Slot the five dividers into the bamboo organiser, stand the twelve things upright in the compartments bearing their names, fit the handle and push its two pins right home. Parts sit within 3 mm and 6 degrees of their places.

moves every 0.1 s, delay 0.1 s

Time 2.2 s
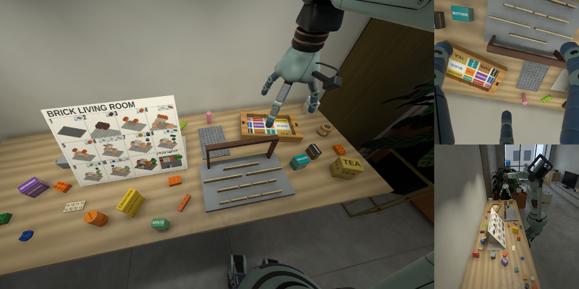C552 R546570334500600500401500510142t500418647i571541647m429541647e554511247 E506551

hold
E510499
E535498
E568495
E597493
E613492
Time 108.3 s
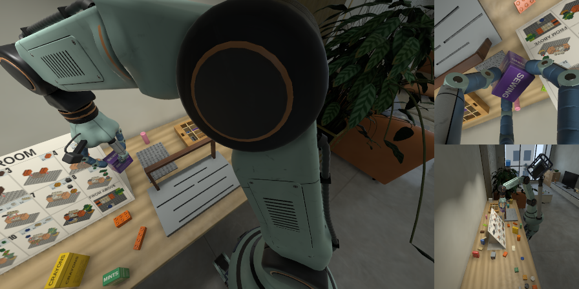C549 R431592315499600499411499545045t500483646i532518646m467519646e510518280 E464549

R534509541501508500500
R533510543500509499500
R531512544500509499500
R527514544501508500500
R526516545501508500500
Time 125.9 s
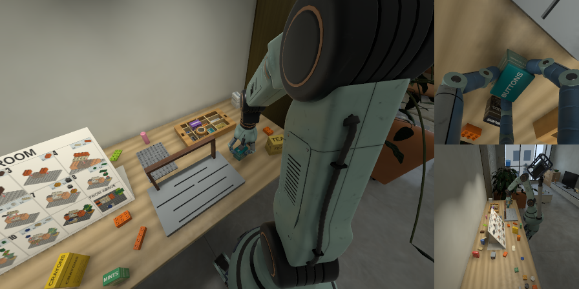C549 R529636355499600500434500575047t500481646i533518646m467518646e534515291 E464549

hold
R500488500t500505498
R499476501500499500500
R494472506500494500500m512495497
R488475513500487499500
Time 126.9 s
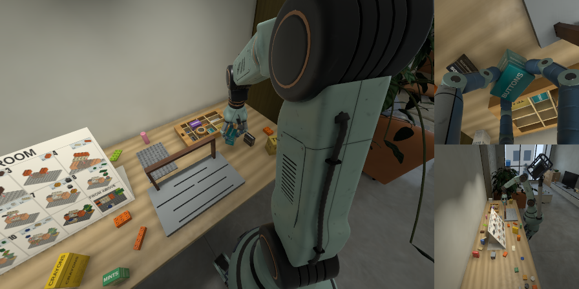C549 R517622369500600500406500533046t500482645i532517646m467518646e531516293 E464549

R473494530501468501500
R473494530501468501500
R473494529500468500500
R474494529500468500500
R476494527501471501500
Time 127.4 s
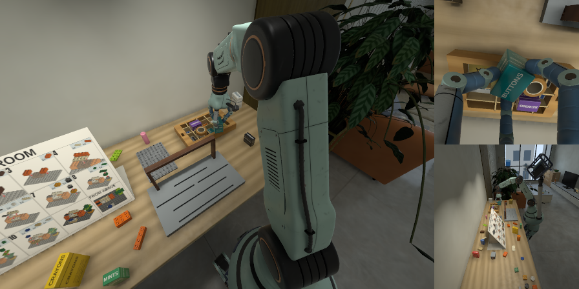C549 R502618386501600499404501473046t500482645i532517646m467518646e525524306 E464549

R481495522501477501500
R488497514501485501500
R493499507501492501500
Ri488496497m512496497
R500500500500500500500
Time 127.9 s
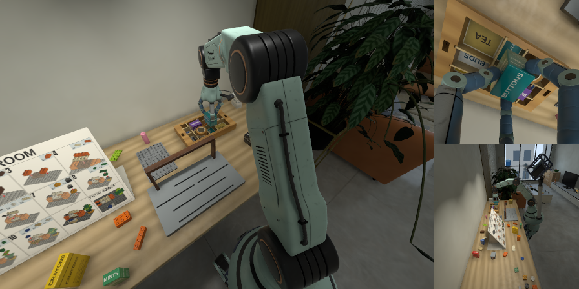C549 R494616394500600500417500444046t500482645i532517646m467518646e521531314 E464549

hold
hold
R501508500499500501500
R502517500499500503500
R502523501499501502500
R500524501
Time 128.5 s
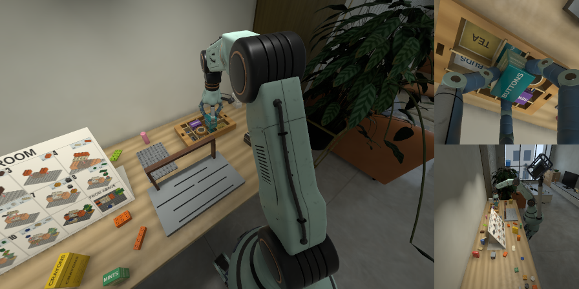C549 R495621394497600499417497444046t500482645i532518646m467518646e522531315 E464549

R500524500t500504499
R500520500
R500515500
R500511500t500503499i491497498m509497498
Rt500501499i497499499m503499499
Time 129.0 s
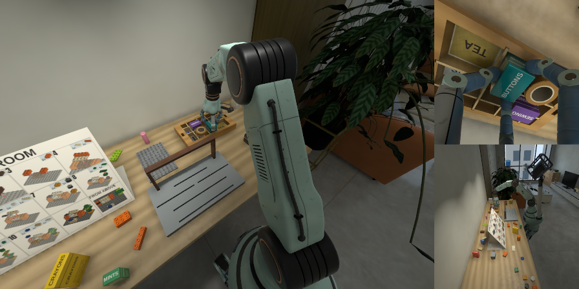C549 R495632394497600499417497444046t500482646i532518646m467518646e521535319 E464549

R500501500t500499500i501501500m499501500
Rt500497500i503502500m497502500
Rt500495500i504503500m496502500
Rt500477500i513508500m488508500
Rt500478501i509506500m491506500
Ri503502500m497502500
